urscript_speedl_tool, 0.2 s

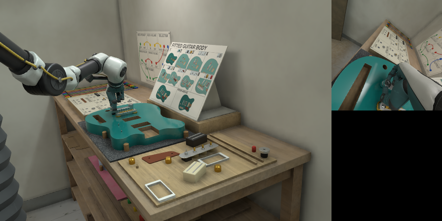R -249 365 1222, 0 100 1, -31 -1 95, 8, tips 18 32 107, 18 63 108, 7 45 69, -10 42 62, -22 41 56. Base. Camera 1272, -2 30 95, 100 7 0

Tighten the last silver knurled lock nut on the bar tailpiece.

speedl(in_tool([0.000, 0.000, 0.000, 0.00, 0.00, 0.00]), a=5)
rq_move(223)
set_thumb([-0.002, -0.025, 0.009])
set_index([-0.002, 0.034, 0.009])
set_middle([0.000, 0.000, 0.000])
set_ring([0.000, 0.000, 0.000])
set_little([0.000, 0.000, 0.000])
set_base([0.000, 0.000, 0.00])
